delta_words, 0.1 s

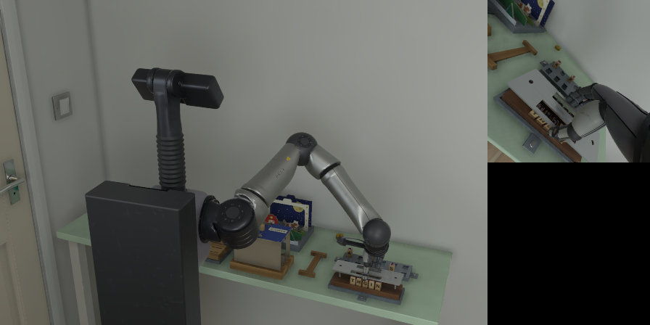R 336 853 1345, -10 99 4, 41 0 91, 53, tips 13 5 105, 17 71 105, 3 71 105, -10 70 102. Base. Camera 917, 0 36 93, 100 1 0

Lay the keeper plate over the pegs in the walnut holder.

R down 1 tipaway 0 close 15t500518499i500491499m500494499r500497500 B500500500
